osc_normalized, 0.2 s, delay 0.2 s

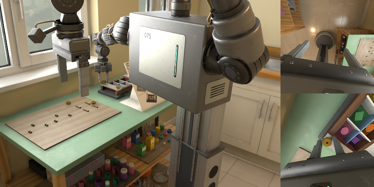R -131 -824 82, 0 0 -100, -90 44 1, 35. L 456 34 452, 0 0 -100, 0 -100 0, 110. Base. Camera 716 633 693, -58 -72 -38, -79 62 2

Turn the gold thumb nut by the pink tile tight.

[-0.001, 0.000, -0.002, 0.001, 0.000, 0.695, 0.36, 0.000, 0.000, 0.000, 0.000, 0.000, 0.000, -1.00, 0.000, 0.000, 0.000]
